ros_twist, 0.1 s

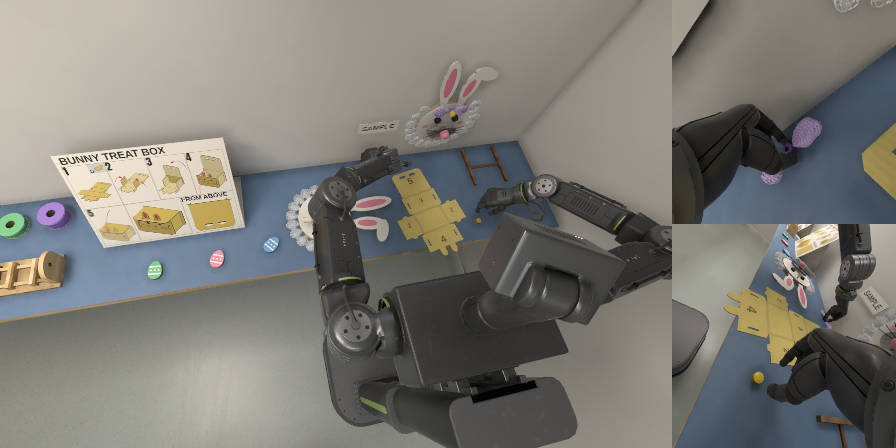R 386 -340 54, 0 0 -100, 36 93 0, 17, tips 13 18 105, 13 60 105, 6 36 63, -8 34 55, -18 33 50. L 639 -29 13, 0 0 -100, -100 -7 0, 3, tips 13 -28 104, 13 -51 105, 5 -37 57, -8 -34 51, -17 -33 47. Base. Camera 20 296 1019, 39 -14 -91, -20 -98 7

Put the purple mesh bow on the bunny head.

right_twist: {linear: {x: 0.000, y: 0.000, z: 0.000}, angular: {x: 0.00, y: 0.00, z: 0.00}}
right_gripper: {position: 0.017}
right_thumb: {thumb_x: 0.000, thumb_y: 0.000, thumb_z: 0.000}
right_index: {index_x: 0.000, index_y: 0.000, index_z: 0.000}
right_middle: {middle_x: 0.000, middle_y: 0.000, middle_z: 0.000}
right_ring: {ring_x: 0.000, ring_y: 0.000, ring_z: 0.000}
right_little: {little_x: 0.000, little_y: 0.000, little_z: 0.000}
left_twist: {linear: {x: 0.000, y: 0.000, z: 0.000}, angular: {x: 0.00, y: 0.00, z: 0.00}}
left_gripper: {position: 0.000}
left_thumb: {thumb_x: 0.000, thumb_y: 0.000, thumb_z: 0.000}
left_index: {index_x: 0.000, index_y: 0.000, index_z: 0.000}
left_middle: {middle_x: 0.000, middle_y: 0.000, middle_z: 0.000}
left_ring: {ring_x: 0.000, ring_y: 0.000, ring_z: 0.000}
left_little: {little_x: 0.000, little_y: 0.000, little_z: 0.000}
cmd_vel: {linear: {x: 0.000, y: 0.000}, angular: {z: 0.00}}
